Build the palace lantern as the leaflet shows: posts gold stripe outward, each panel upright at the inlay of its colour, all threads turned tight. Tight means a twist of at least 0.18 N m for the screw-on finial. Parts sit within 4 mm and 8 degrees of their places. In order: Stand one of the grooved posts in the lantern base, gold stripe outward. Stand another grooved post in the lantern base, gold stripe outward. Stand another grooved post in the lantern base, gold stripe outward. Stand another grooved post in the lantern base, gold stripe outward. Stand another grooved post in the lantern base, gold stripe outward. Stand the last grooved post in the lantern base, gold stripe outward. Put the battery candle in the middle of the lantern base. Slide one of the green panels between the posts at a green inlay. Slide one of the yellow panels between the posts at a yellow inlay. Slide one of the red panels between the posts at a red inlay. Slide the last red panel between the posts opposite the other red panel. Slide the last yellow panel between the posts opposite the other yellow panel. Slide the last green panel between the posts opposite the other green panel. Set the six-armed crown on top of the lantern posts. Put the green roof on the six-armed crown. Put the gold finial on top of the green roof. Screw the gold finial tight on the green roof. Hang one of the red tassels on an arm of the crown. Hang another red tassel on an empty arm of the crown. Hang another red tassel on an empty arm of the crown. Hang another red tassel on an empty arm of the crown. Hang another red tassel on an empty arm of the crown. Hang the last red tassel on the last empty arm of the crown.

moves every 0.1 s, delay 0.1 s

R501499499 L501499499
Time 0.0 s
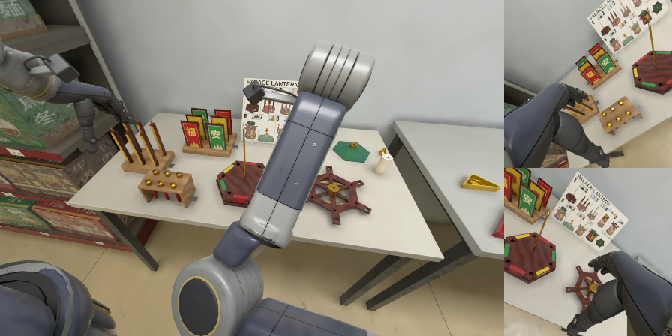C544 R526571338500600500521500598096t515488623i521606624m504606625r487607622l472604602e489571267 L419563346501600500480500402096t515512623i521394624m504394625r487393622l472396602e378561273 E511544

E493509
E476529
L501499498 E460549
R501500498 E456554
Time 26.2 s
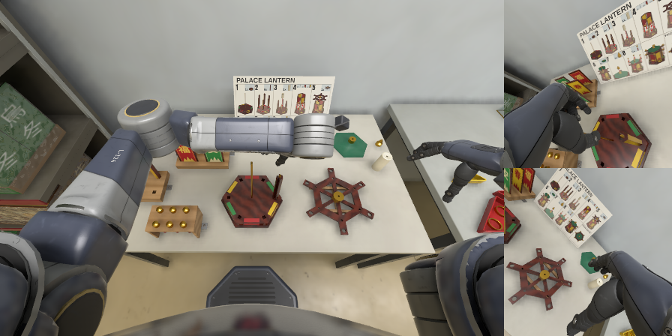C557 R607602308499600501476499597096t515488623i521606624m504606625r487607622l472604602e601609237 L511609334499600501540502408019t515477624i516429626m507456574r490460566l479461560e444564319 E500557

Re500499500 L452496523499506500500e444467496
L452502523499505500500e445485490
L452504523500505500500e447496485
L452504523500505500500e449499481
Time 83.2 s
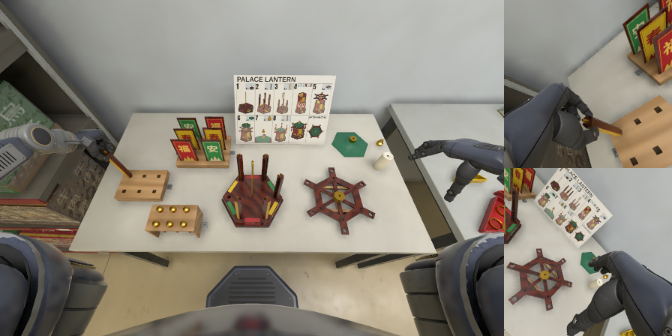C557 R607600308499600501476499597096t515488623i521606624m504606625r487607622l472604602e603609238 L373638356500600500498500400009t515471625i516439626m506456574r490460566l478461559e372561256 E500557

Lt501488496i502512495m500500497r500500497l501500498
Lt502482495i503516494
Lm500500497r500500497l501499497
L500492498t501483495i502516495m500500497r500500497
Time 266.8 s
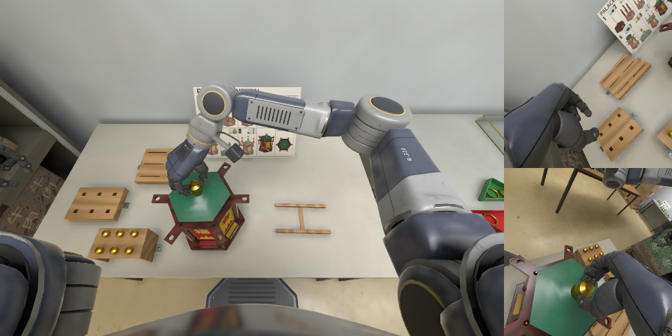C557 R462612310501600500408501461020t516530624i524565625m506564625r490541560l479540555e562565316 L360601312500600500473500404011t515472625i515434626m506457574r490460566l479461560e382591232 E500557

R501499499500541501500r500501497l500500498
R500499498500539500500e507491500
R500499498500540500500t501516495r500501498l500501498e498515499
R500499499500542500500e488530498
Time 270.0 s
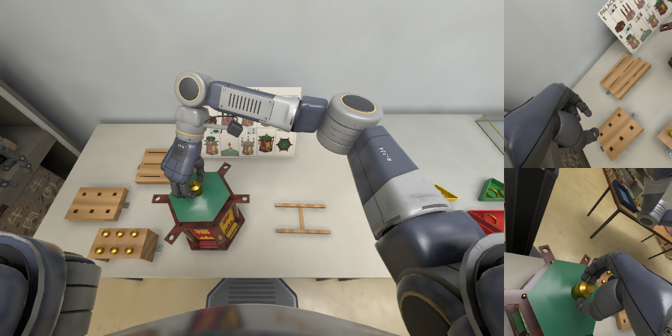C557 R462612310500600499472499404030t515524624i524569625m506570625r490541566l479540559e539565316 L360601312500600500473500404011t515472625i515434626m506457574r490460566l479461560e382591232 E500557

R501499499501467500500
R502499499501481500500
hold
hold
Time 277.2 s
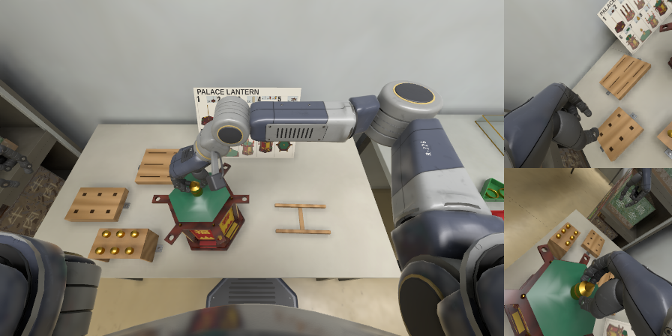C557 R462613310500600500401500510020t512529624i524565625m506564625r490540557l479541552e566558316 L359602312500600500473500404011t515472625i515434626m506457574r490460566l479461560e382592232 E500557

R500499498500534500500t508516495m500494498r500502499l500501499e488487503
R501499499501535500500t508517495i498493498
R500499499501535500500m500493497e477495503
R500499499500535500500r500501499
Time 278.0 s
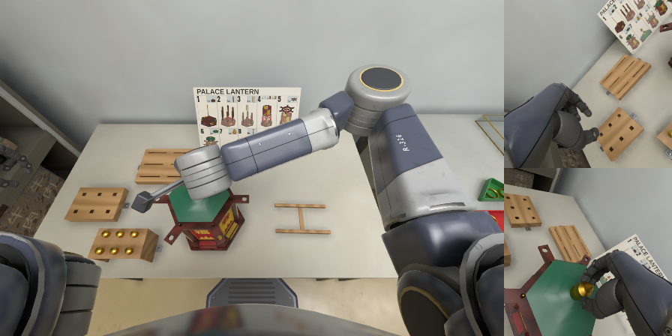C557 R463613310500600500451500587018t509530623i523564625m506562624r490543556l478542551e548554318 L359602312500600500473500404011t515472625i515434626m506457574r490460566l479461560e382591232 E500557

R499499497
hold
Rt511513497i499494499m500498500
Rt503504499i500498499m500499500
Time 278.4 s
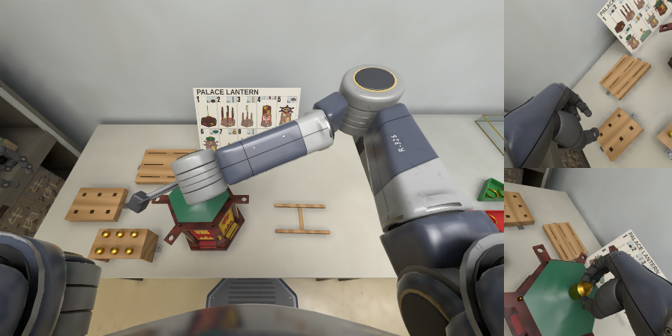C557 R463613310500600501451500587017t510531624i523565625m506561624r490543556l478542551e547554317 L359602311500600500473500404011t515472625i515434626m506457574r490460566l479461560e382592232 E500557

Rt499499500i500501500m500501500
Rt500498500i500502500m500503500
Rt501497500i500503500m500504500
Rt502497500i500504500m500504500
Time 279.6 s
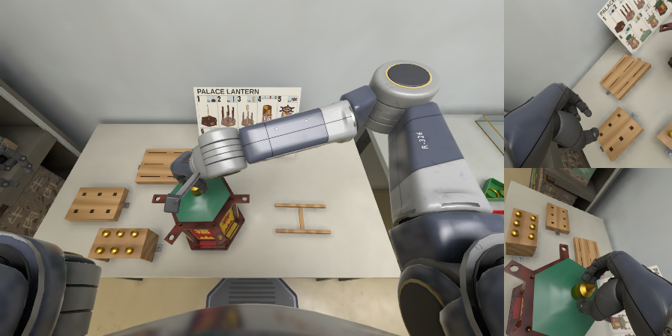C557 R462613309501600500409501542030t514524624i523569626m506569625r490540561l479539556e562551317 L360601312500600500473500404011t515472625i515434626m506457574r490460566l479461560e382591232 E500557

R500498500500484501500r500500502
Rr500500502l500500502
Rr500500502l500500502
Rr500500502
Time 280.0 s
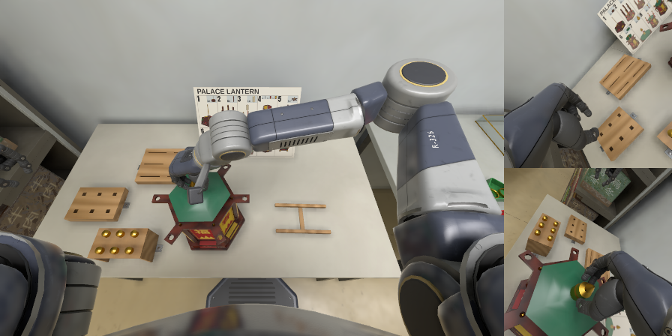C557 R462612310500600500404500529031t515524624i523569626m506569625r490540564l478539558e565551317 L360601312500600500473500404011t515472625i515434626m506457574r490460566l479461560e382591232 E500557

Rr500500502l501500502
Rt500503500i500495499m500497500
Rt500511500i500494499m500490500
Rt500510500i500494500
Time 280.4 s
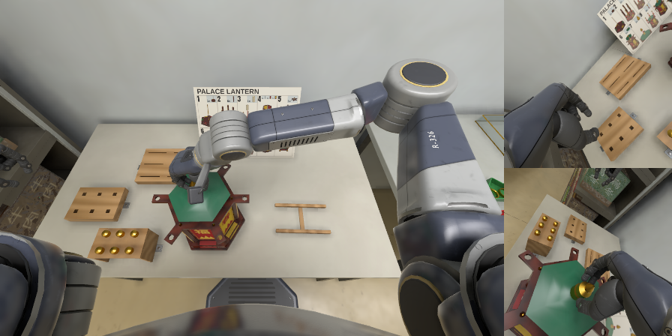C557 R462612310500600500404500529024t515527624i523566625m506566625r490540566l479539560e564551317 L360601312500600500473500404011t515472625i515434626m506457574r490460566l479461560e382591232 E500557

Rt500499500i500501500m500495500
Rt501512496i499495498m500496497r500500499l500500499
Rt503527490i499488496m500489494r500500497l500500497
R501500499500501500500t503532487i498485495m499487493
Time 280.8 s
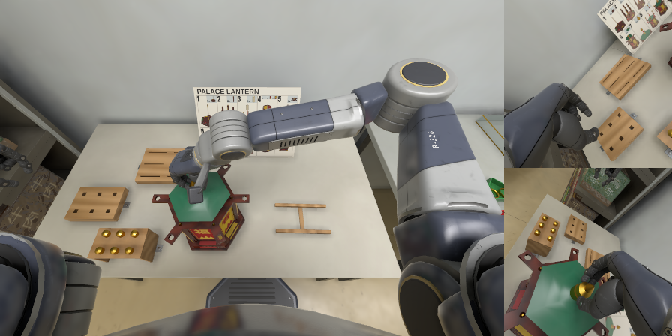C557 R462612310500600500404500529020t515529624i523564625m506563625r490540565l479539559e565551317 L360601312500600500473500404011t515472625i515434626m506457574r490460566l479461560e382591232 E500557

R501499498500512500500t503528489i499488496m499488495r500500497l501500497
R500499498500525500500t503528489i498487496r500500497l501501497
R500499499500534500500t504528489m500487494e476495502
R500499499500538500500t507530488i497486496m500485494r500500497l500500498
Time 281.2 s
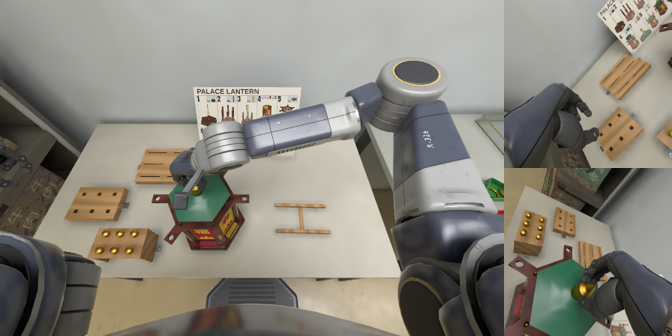C557 R462612309500600499419501558018t510530624i524563625m506564625r490540561l479540555e559550317 L359601312500600500473500404011t515472625i515434626m506457574r490460566l479461560e382591232 E500557

R501499500501536500500t511534486i497486495m500482492r500500497l500500498
R502499500501530500500t514537483i497485494m499480491l500500498e471500500
R502499500500519500500t516537483r500501498l500501498
Rt517536483m498480490
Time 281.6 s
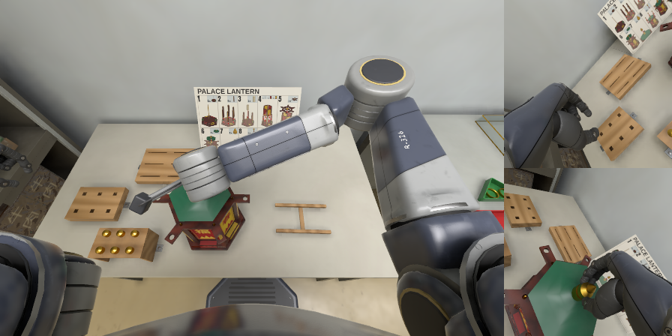C557 R462613309500600500450500587017t506531623i524561624m506565625r491540558l479540553e548551318 L360602312500600500473500404011t515472625i515434626m506457574r490460566l479461560e383591232 E500557

hold
Rt519536484r499501499l500501499
Rt516529489i497488496m500485494
Rt506511497i498495498m500494498r500500499
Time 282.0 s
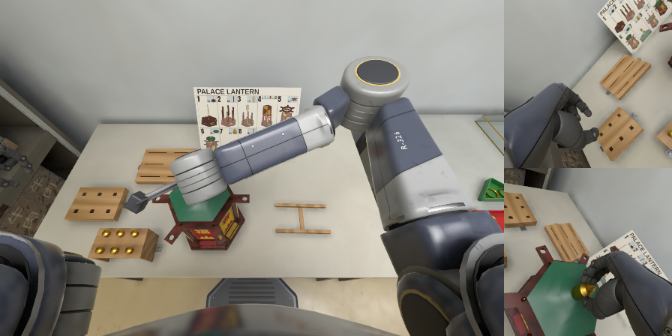C557 R462613309500600500451500587017t508531623i525562625m505563625r490541557l479541551e548551318 L360601312500600500473500404011t515472625i515434626m506457574r490460566l479461560e382591232 E500557

Rt499500500i500499500m500501500r501499501l500499501
Rt498498500i500501500m500504501
Rt499498499i500502499m500505500
Rt500497499i500504499m500505500
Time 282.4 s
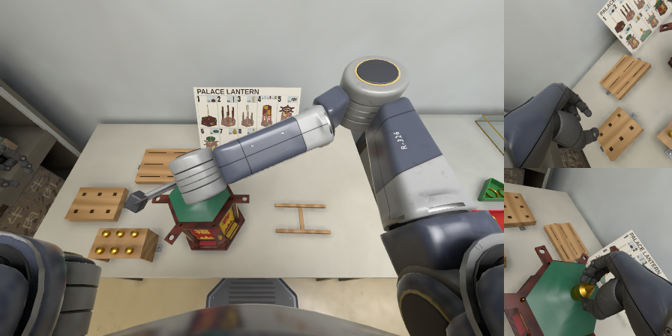C557 R462612309500600500451500587022t506528623i525564625m505566625r491540558l478540552e547551318 L360602312500600500473500404011t515472625i515434626m506457574r490460566l479461560e382591232 E500557

Rt504492500i499509500m501507500r499500503l501499502
Rt507492501i499507501m501504500r499500504l500499504
Rt507495501m501503500r500499504l500499503
Rr500500502
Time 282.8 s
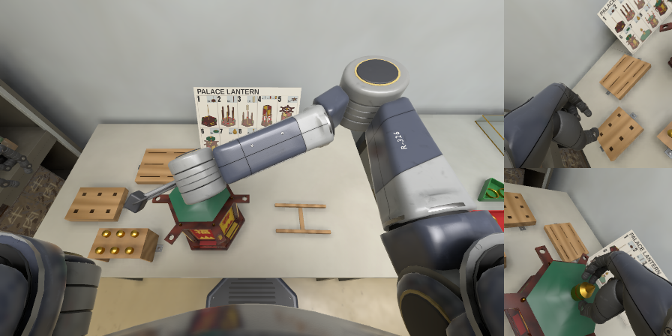C557 R462612309500600500451500587036t512520624i524572625m506572625r490540562l478539556e547551318 L360601312500600500473500404011t515472625i515434626m506457574r490460566l479461560e382591232 E500557

R501498499t502501500r500500502l500500502 L502499499
R501488499r500500502 L510502500500501500500
R503476499 L520507501
R510470498r500500502l501500502e510482499 L531511503500502500500
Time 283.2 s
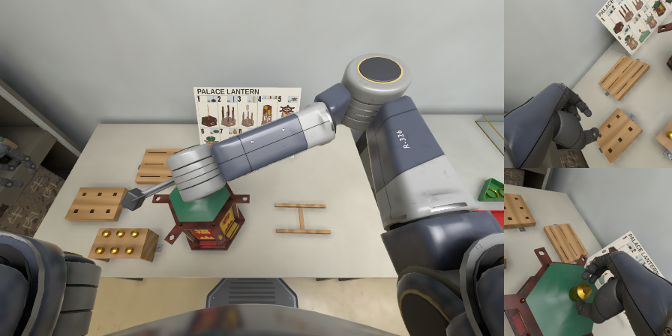C557 R463607310500600500451500587036t514521624i524572625m506572625r491540564l478539557e548548317 L364603312500600500472500404011t515472625i515434626m506457574r490460566l479461560e384593231 E500557

R519471498500501500500e516480498 L540514504500503500500
R534480499500502500500r500500502 L545516504500503500500
R548490500500502500500l500500501 L545516504500503500500
R554497499500503500500e552499493 L545516505500503500500
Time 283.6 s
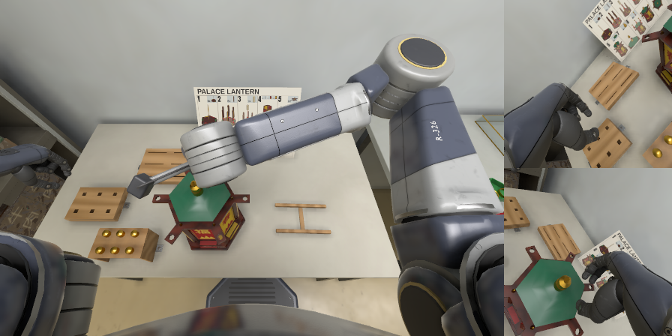C557 R476598309500600500453500588036t514521624i524572625m506572625r491540566l479539559e562543316 L382610314500600500467500405011t515472625i515434626m506457574r490460566l479461560e391603231 E500557

R555500499500503500500e554498487 L545516505500503500500e523527509
R554500499500503500500e558501482 L544517504500503500500
R553501499e560504475 L544517504500504500500
R553501499500502499500e561505468 L542516504500504500500
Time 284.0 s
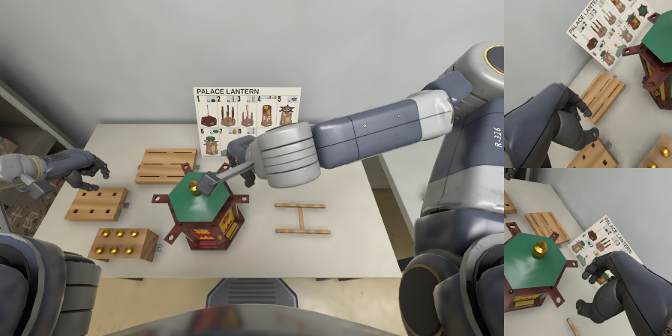C557 R500599309499600500457499590036t514521624i524572625m506572625r491540566l479539560e587544307 L401618316499600500463500407011t515472625i515434626m506457574r490460566l479461560e400613233 E500557

R554501499500503499500e561505458 L540514503500504500500
R555501499500503500500e560507445 L532511503
R554501499500502500500e558511434 L522507502
R554501499500502500500e551513423 L512503500
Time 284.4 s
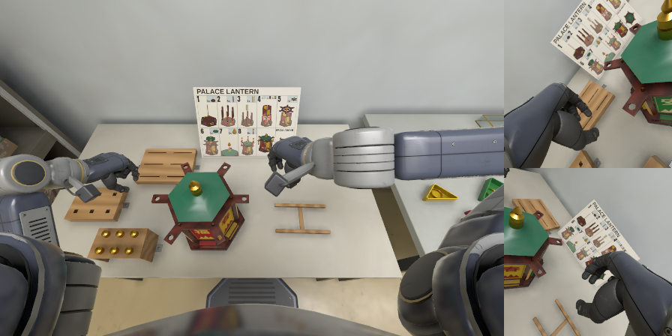C557 R523599309500600501460499592036t514521624i524572625m506572625r491540566l479539560e613547283 L415623318499600500459499409011t515472625i515434626m506457574r490460566l479461560e407618234 E500557

R554501499500503500500e539513416 L504501499
R554500499500503500500
R554500499500503499500
R554501500500503499500
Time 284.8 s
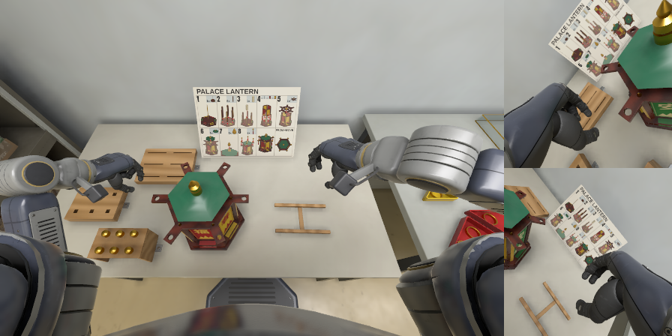C557 R547599308500600500464499593036t514521624i524572625m506572625r491540566l479539560e626554245 L416624318499600500459500409011t515472625i515434626m506457574r490460566l479461560e407618235 E500557

R554501500e495513429
R555501500500502500500e489512439
R554501499500503499500e487515453
R546501499500502499500e486542476
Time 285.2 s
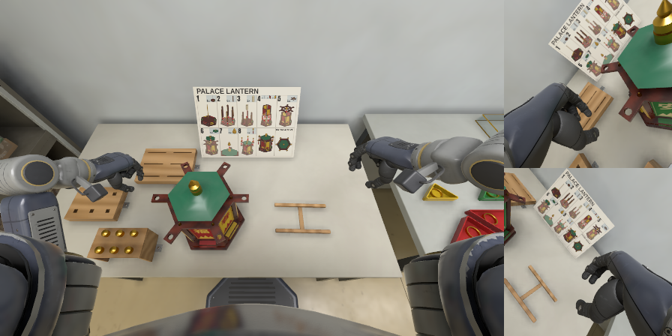C557 R571600308499600500468499595036t514521624i524572625m506572625r491540566l479539560e621560218 L416623318499600500459500409011t515472625i515434626m506457574r490460566l479461560e407618235 E500557

R538500499500501499500e484567497
R534501499499502499500e483565507
R539501500499502499500e484548508
R547501499500502499500e486533507
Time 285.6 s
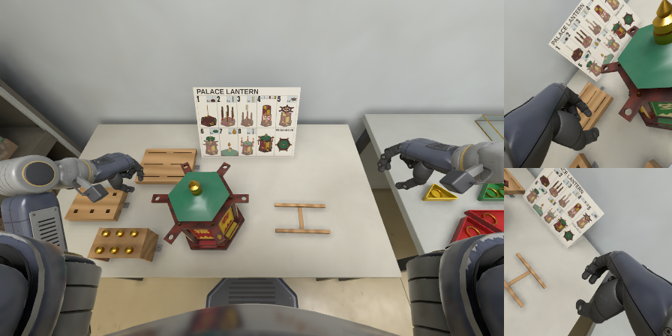C557 R588600308500600501470499595036t514521624i524572625m506572625r491540566l479539560e614586218 L416624318499600500459499409011t515472625i515434626m506457574r490460566l479461560e407618235 E500557

R552501498500502499500e490522507
R553501499499503500500e494518512
R553501499499503500500e495517519
R551501499500503499500e497513519
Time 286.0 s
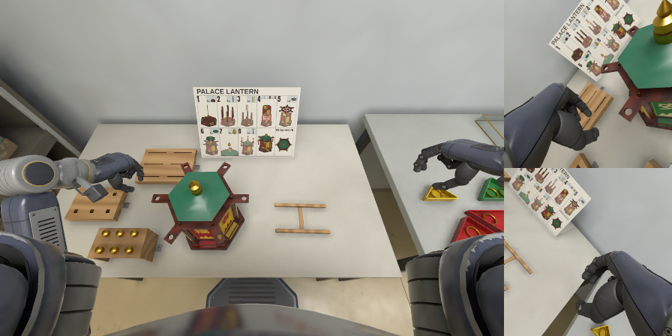C557 R615601308499600500475499597036t514521624i524572625m506572625r491540566l479539560e610596223 L416624318499600500459500409011t515472625i515434626m506457574r490460566l479461560e407618235 E500557

R542501499e502503512
R530501499
R516499499
R505498499
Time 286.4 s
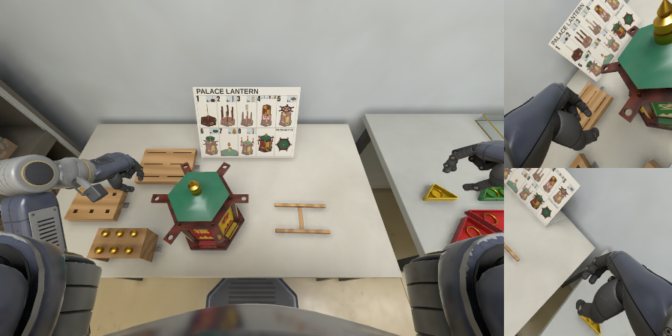C557 R626601307499600500476499597036t514521624i524572625m506572625r491540566l479539560e611596226 L416623318499600500459499409011t515472625i515434626m506457574r490460566l479461560e407618235 E500557

hold
hold
hold
hold
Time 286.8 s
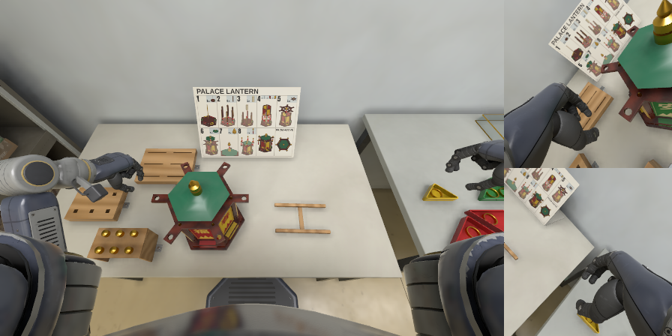C557 R626601308500600500476500597036t514521624i524572625m506572625r491540566l479539560e611595226 L416623318499600500459499409011t515472625i515434626m506457574r490460566l479461560e407618235 E500557

R498499499
hold
hold
hold
B498504500
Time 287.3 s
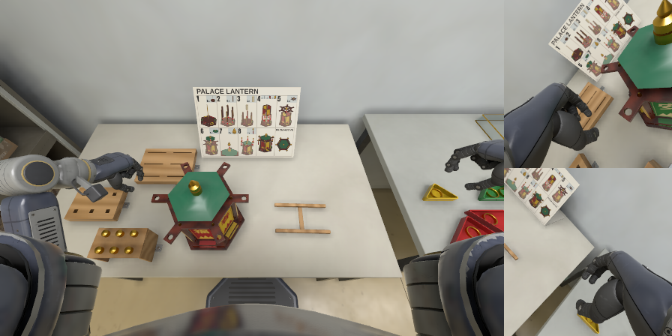C557 R626601308500600500476500597036t514521624i524572625m506572625r491540566l479539560e611595226 L416623318499600500459499409011t515472625i515434626m506457574r490460566l479461560e407618235 E500557

B493512500
L498500498501500499500 B487523500
B481534500
B476543500
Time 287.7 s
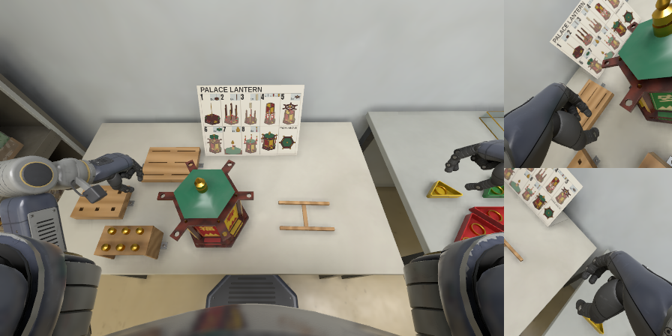C557 R625602307500600500476500597036t514521624i524572625m506572625r491540566l479539560e609595225 L415623318499600500459500409011t515472625i515434626m506457574r490460566l479461560e405618233 E500557

B472549500
B470553501
B469554501
B470553500
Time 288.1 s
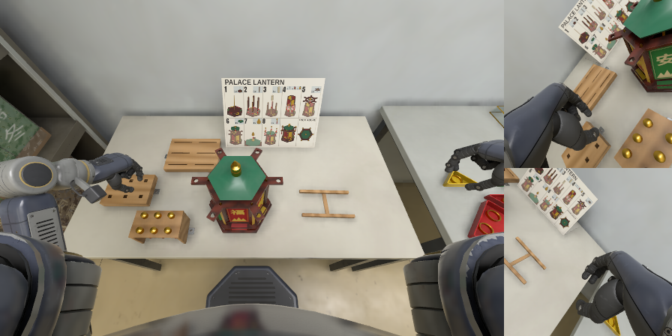C557 R626601308500600500476500597036t514521624i524572625m506572625r491540566l479539560e612596226 L416624318500600501459500409011t515472625i515434626m506457574r490460566l479461560e408618235 E500557

B472549500
B475544500
B479537500
B485528500
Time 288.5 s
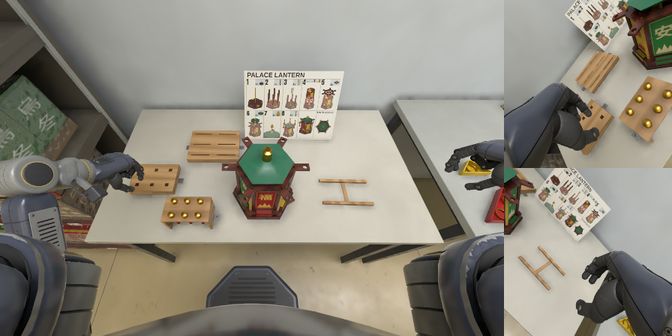C557 R626601308500600501476500597036t514521624i524572625m506572625r491540566l479539560e613596227 L416624319500600501459501409011t515472625i515434626m506457574r490460566l479461560e408618235 E500557

B491517500
hold
hold
hold
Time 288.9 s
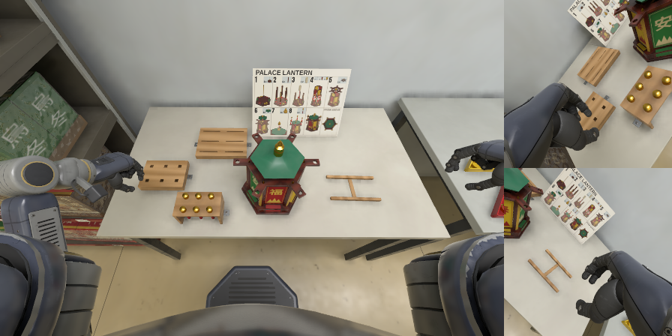C557 R626601308500600501476500597036t514521624i524572625m506572625r491540566l479539560e612596227 L416624319500600501459501409011t515472625i515434626m506457574r490460566l479461560e408618235 E500557

hold
L497500498500500500500
R496497497
hold
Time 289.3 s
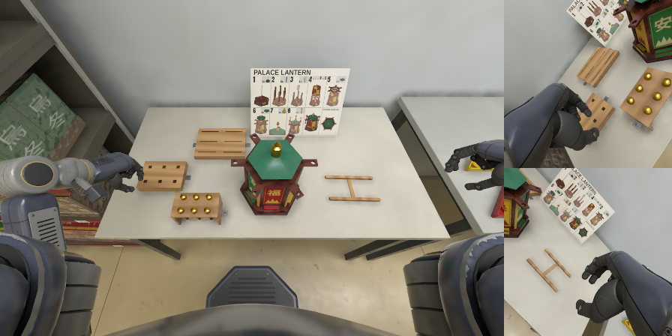C557 R626601308500600500476500597036t514521624i524572625m506572625r491540566l479539560e611596226 L416623318500600500459500409011t515472625i515434626m506457574r490460566l479461560e407618235 E500557

hold
hold
hold
L502487499t500504500i500496500e495491503
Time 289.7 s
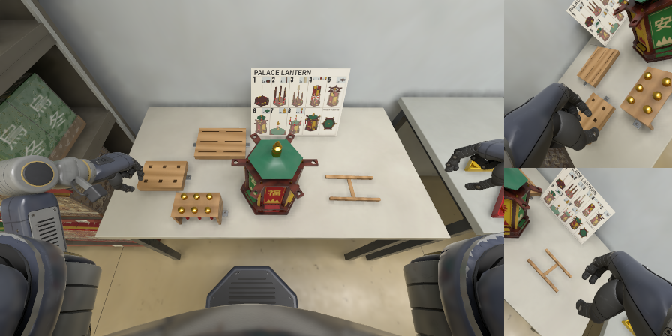C557 R626601308500600500476500597036t514521624i524572625m506572625r491540566l479539560e611595226 L416623318500600500459500409011t515472625i515434626m506457574r490460566l479461560e407618235 E500557

L507475499500501500500e485485508
L521473501500502500500t500504500e481487515
L535477503500502500500e483491521
L545485505500502500500e490494524
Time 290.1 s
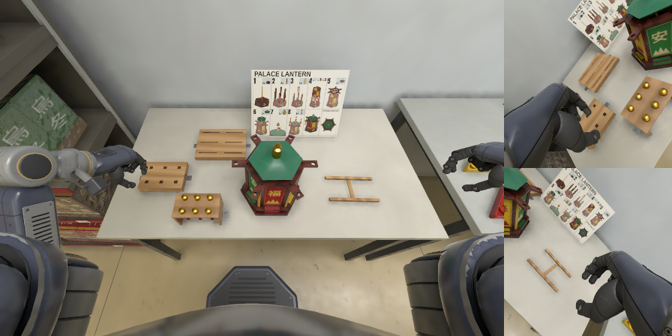C557 R626602308500600500476500597036t514521624i524572625m506572625r491540566l479539560e611597226 L428614320499600500457500410017t515476625i515431626m506457574r490460566l479461560e400614241 E500557

L549493505500502499500e497498525
L550496504500502499500e499499528
L549498504501502500500e501498530
L546506504501502500500e507502526
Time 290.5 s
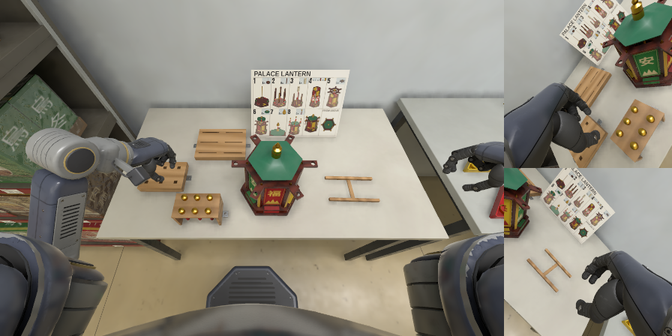C557 R626603308500600500476500597036t514521624i524572625m506572625r491540566l479539560e611596226 L447612321499600500455500411018t515476625i515431626m506457574r490460566l479461560e399613254 E500557

L541516504500502499500e513507516
L530530503500502499500e519515494
L518542501501503500500e524520472
L508548499e525519461
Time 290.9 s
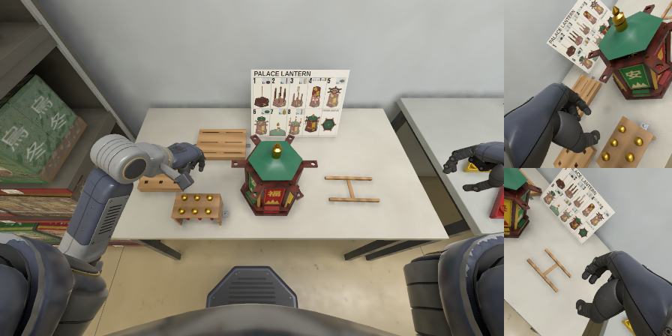C557 R626603307500600500476500597036t514521624i524572625m506572625r491540566l479539560e610596226 L461625323499600500451499413018t515476625i515431626m506457574r490460566l479461560e407618252 E500557

L502548499501502499500e518511461
L500545499500502499500
L499541499500502500500e493495480
L499530500e485491490
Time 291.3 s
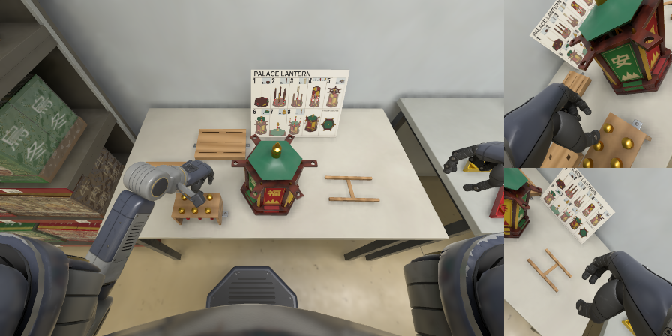C557 R626602308500600500476500597036t514521624i524572625m506572625r491540566l479539560e610596226 L462645323500600500449500414018t515476625i515431626m506457574r490460566l479461560e410620239 E500557

L498517499e487492496
L499507499e493496499
hold
hold
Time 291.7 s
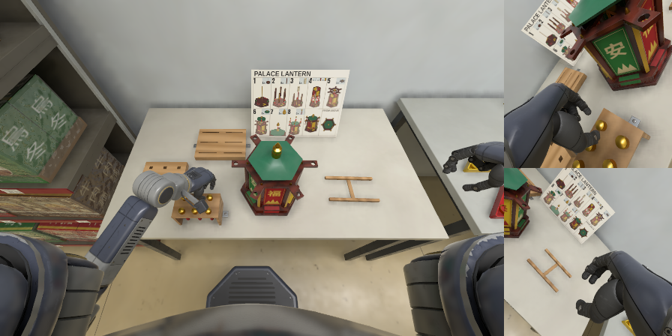C557 R626603308500600500476500597036t514521624i524572625m506572625r491540566l479539560e611596226 L462650323500600500449500414018t515476625i515431626m506457574r490460566l479461560e407618238 E500557

L499499499
hold
hold
L498499499
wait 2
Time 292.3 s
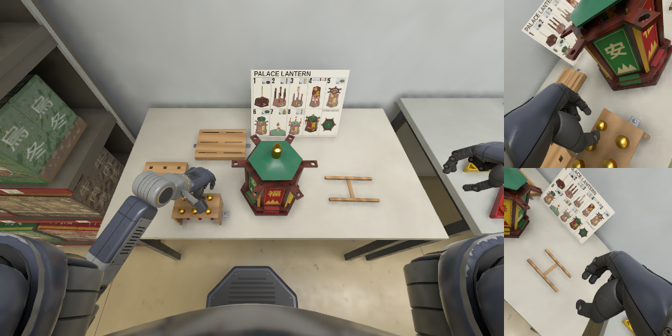C557 R626603308500600500476500597036t514521624i524572625m506572625r491540566l479539560e611596226 L462650323500600500449500414018t515476625i515431626m506457574r490460566l479461560e406618238 E500557

L499500499
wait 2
L500510499e493496500
L501520499e486491501
L500520499e484489503
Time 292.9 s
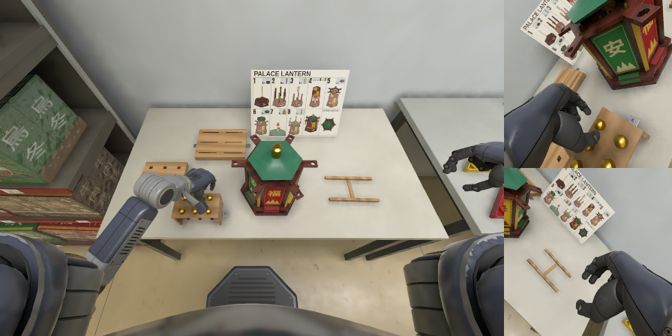C557 R626603308500600500476500597036t514521624i524572625m506572625r491540566l479539560e610596226 L462655323500600500449500414018t515476625i515431626m506457574r490460566l479461560e403616239 E500557

L499515499e485490504
L499509499e491494503
hold
hold
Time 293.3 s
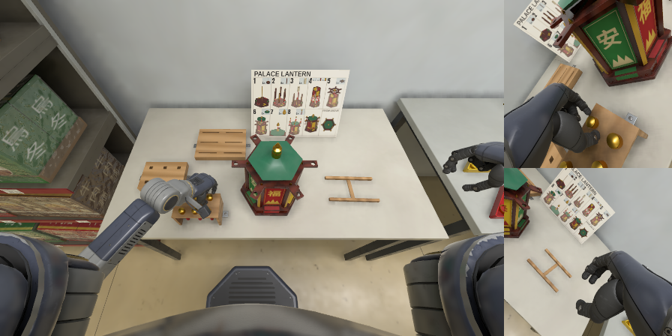C557 R626603308500600500476500597036t514521624i524572625m506572625r491540566l479539560e610596226 L462659323500600500449500414018t515476625i515431626m506457574r490460566l479461560e400614240 E500557

hold
Lt500493500i500507500
hold
Lt500493500i500507500
Lt501495500i501507500
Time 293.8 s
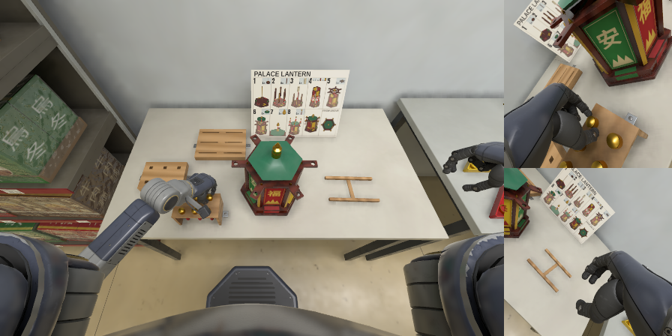C557 R626603308500600500476500597036t514521624i524572625m506572625r491540566l479539560e610597226 L462659323500600500449500414009t515470625i515436626m506457574r490460566l479461560e400614240 E500557

Lt501498499i501504499
Lt501493498i501508497m500500498r500500499l500500499
Lt501489497i502511496m500500497r500500497l500500497
Lt501487496i502511496m500500497
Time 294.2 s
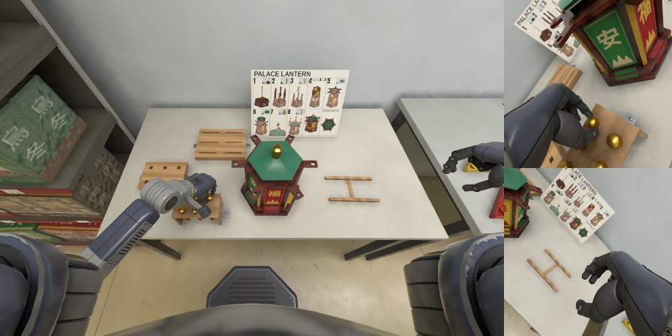C557 R626603308500600500476500597036t514521624i524572625m506572625r491540566l479539560e610597226 L462659323500600500449500414008t515470625i516439625m506456573r490460565l479461559e400614240 E500557

L499493499t501487496i502511496m500500497r500500497
L499481499m500500497r500500497l501499497
L499472499i501512497m500500497
L500467498m500500497r500500497
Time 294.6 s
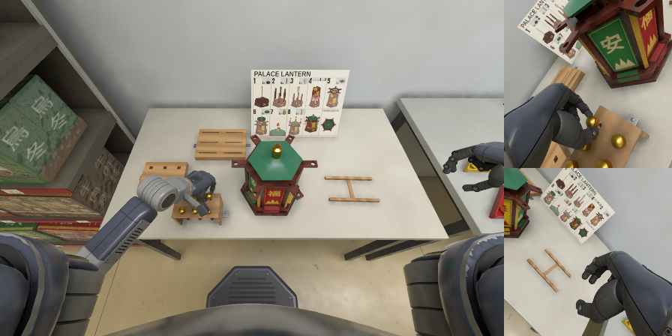C557 R626603308500600500476500597036t514521624i524572625m506572625r491540566l479539560e611596226 L462652323500600500449500414007t515469624i516438625m506456569r490460561l479460555e399613241 E500557

L500465499m500500497r500499497l500500498
L499465499
L499462499i502513496m500500497r500499497l500500498
L499457499
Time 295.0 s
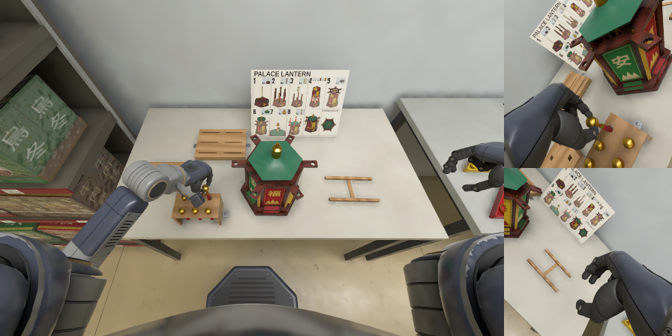C557 R626603308500600500476500597036t514521624i524572625m506572625r491540566l479539560e610597226 L462636323500600500449500414007t515469624i515438626m506456566r490459558l479460553e398612248 E500557

L500453499
L502449499t500489497m500499498r500499499l500499499
L509449497e491477551
L519452496e495471558
